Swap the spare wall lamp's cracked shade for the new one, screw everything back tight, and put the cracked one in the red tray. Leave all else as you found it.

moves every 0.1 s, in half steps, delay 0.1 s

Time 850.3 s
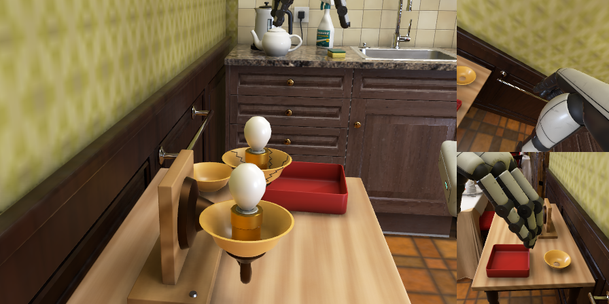C520 R548521545500600499405500532136t521485675i530648677m506649678r482650673l460647646e669459484

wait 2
Ri501500500m501500500r500485502l500497502
Ri503500500m502500500r501441491l502469509
Ri503500500m503500500r502417458l509424494
Rr503432425l510415454
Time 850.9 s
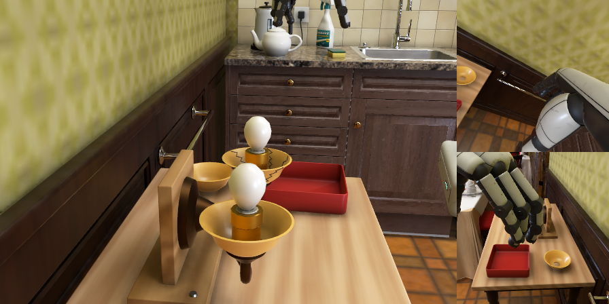C520 R548521545500600499405500532136t521485675i532648677m507649678r483605669l462624654e669459484

Rr502471436l506448436
Rr501495468l501487452
Rl500502483
Ri501498501r501500497l501502492
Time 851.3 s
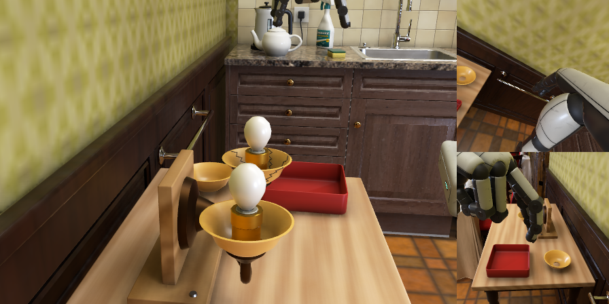C520 R548521545500600499405500532136t521484675i533648677m509649678r485556596l469554589e669459484

R498498493t500506501i501491501m500494500
R496498483t500511502i500486501m500488500
R489498466500506500500t500511501i500489500m500488500
R482502444500514500500t500512500i500490500m500488500
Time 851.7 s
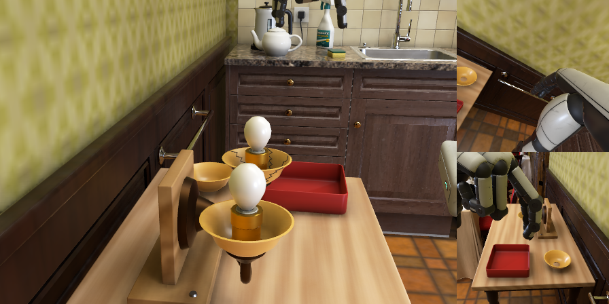C520 R547521541500600499406500534120t521495677i533634678m509638678r486557594l470555585e670460484

R476506431499522497500t500510500i500489500m500488500
R475506431497530497500t500511500i500489500m500488500
R475506435496540494500t500511500i500490500m500488500
R475508435491550490500t500510500i500489500m500488500
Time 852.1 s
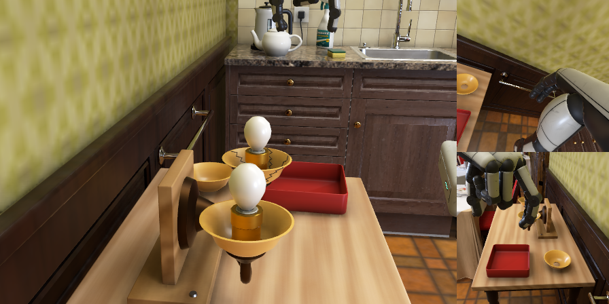C520 R542523526503600497416504554092t521509677i534621678m509623678r486557594l470555585e672459489

R470510427486562486500t500510500i500489500m500488500
R466514419479574482500t500510500i500496500m500495500
R463516410473582481500t500501500
R465518404470586484500t500507499i500494499m500495499r499501499l500500499
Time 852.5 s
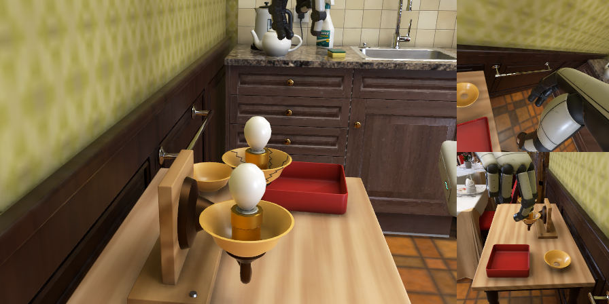C520 R536525510508598484449518584072t521519677i534612678m509613678r486557594l470555585e660458493

R467520398474588490500t500500499i500498500m500497500r499500500l500500499
R470520397482590496500t500502500i500499500m500499500l501500500
R473518396490590498500t500501500m500501500r500500501l500500501
R471518393494588500500
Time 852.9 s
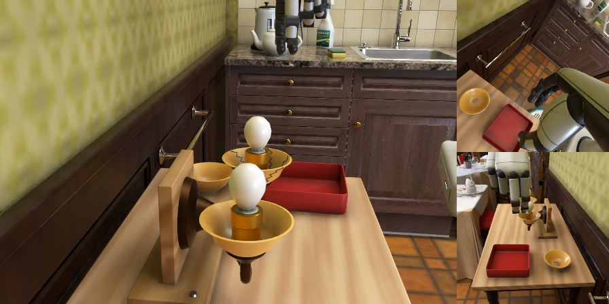C520 R527529485492594468521533592067t521521676i534610678m509611678r486557594l470555585e634460490

R472520391494588500500
R472522391494588500500l501500500
R470520391496586500500
R468520392496582500500
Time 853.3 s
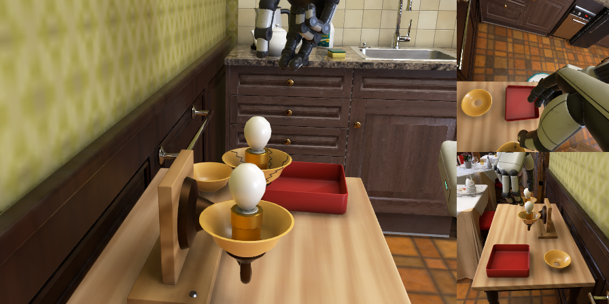C520 R521533464474594478568533565066t522523676i534610678m509611678r486557594l470556585e620465484

R469522399494570500500
R473520411494550500500
R478516428493530502500
R483514442493514502500
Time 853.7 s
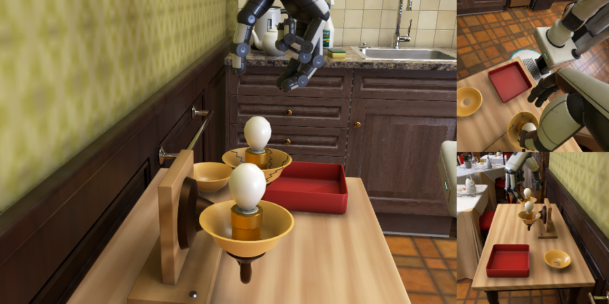C520 R514538444468594493590533527066t522523676i534610678m509611678r486557594l470556585e603476474

R488510464495504502500
R492506480496500500500
R496502492496500500500
hold
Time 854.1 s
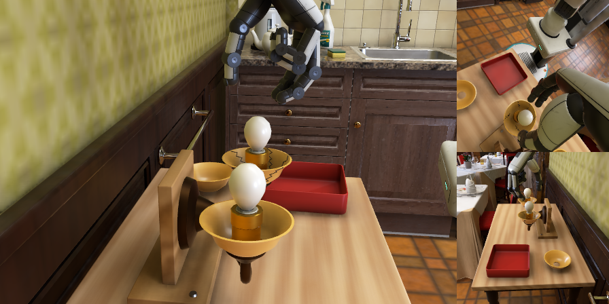C520 R511540436467594493591534523066t522523676i534610678m509611678r486557594l470556585e598481470

hold
hold
hold
hold
R505496504
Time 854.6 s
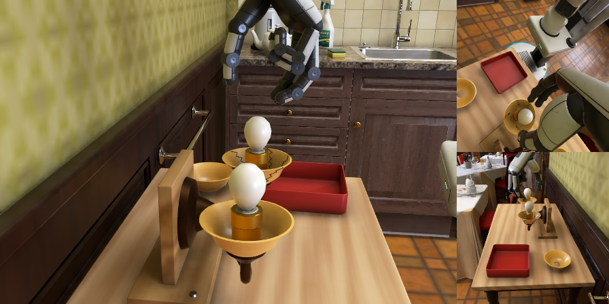C520 R511540436467594492591534522066t522523676i534610678m509611678r486557594l470556585e598481470

hold
hold
hold
R503508497500510500500
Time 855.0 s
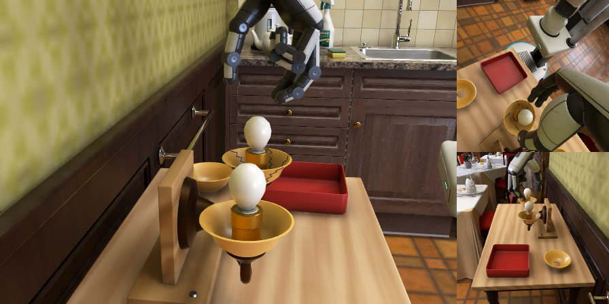C520 R511540437467594492591534522066t522523676i534610678m509611678r486557594l470556585e598481470

R505520491500522500500
R506528485500536500500
R507532481499546502500
R507540488499536502500
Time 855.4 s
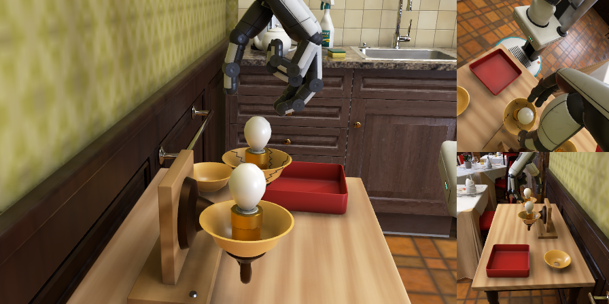C520 R512545434466594499594534503066t522523676i534610678m509611678r486557594l470556585e598482470

R505546493497520501500
R503546499
R504542501
R504528501
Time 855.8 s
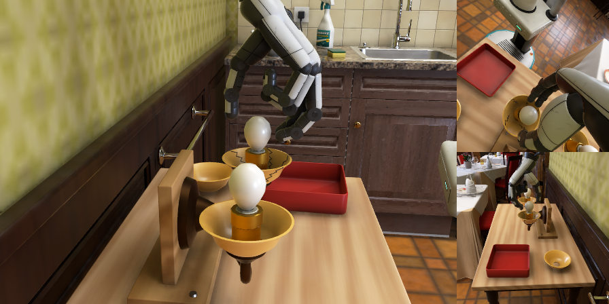C520 R512555433466594504593534490066t522523676i534610678m509611678r486557594l470556585e598481470

R504514501
R503504503500500500500
hold
R502498501
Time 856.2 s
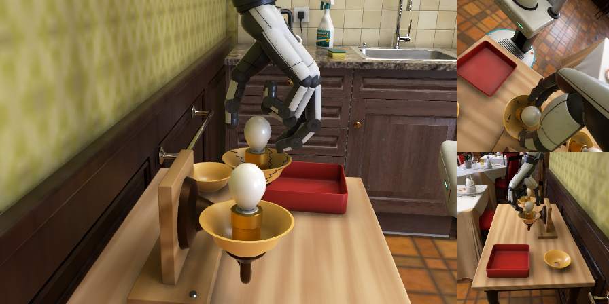C520 R512559433466594504593534490066t522523676i534610678m509611678r486557594l470556585e598481470

hold
Rt500502501i500497500m500498501
Rt500505501i500495500m500496501
Rt500505500i500495500m500495500
Rt500505500i500494500m500494500
Rt500505500i500495500m500494500
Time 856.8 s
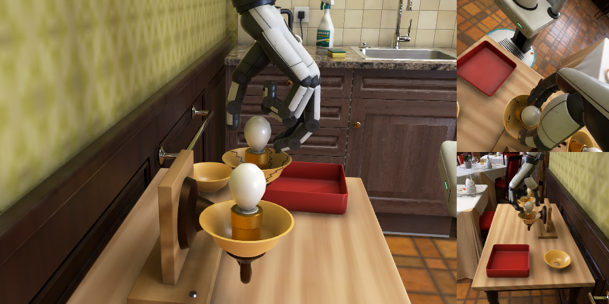C520 R512559433466594504593534490058t522527677i534606678m509607678r486557594l470556585e598481470

Ri500495500m500495500
Rt499504500i500494500m500494500
Rt499505500i500494500m500494500
Rt500505500i500494500m500494500
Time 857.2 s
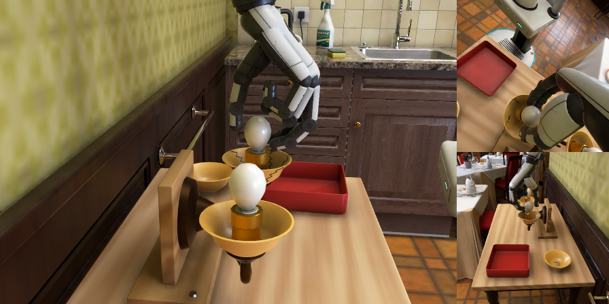C520 R512559433466594504593534490046t522532677i534599678m509600678r486557594l470556585e598481470

Rt500506500i500494500m500494500
Rt500502499i500499499m500499499
Rt501510498i499496499m500496498r500500498l500500498
Rt501518495i499492497m500492496r500500496l501500496
Rt502524494i499489497m500489496r500500496
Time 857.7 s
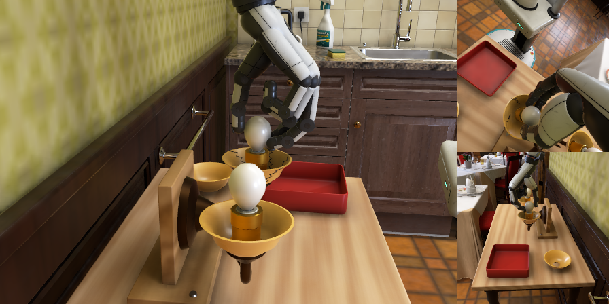C520 R512559433466594504593534490037t521536677i534594678m509595678r486557593l470556584e598481470

Rt502522494r500500496l501501496
Rt502522494i498489497m500489496r500500496l501501496
Rr500501496
Rr500501496l500501497
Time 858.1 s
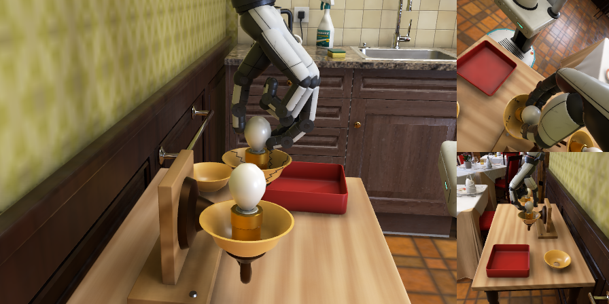C520 R512559433466594504593534490035t521537676i534593678m509595678r486557588l470556579e598481470

Rr500501496l500501497
hold
Rr500501496l500501497
R504496501500496500500
